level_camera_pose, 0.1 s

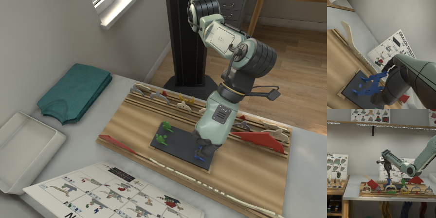R 57 500 200, -29 95 12, -43 -1 -90, 52, tips 21 9 149, 20 106 150, 8 54 76, -13 52 67. Base. Camera 656, -12 84 53, 99 14 0
R514625300471595512457499410052t500500500i500500500m500500500r500500500 B500500500

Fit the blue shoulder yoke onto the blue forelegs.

R514626300471595512457499410037t501511500i500490500
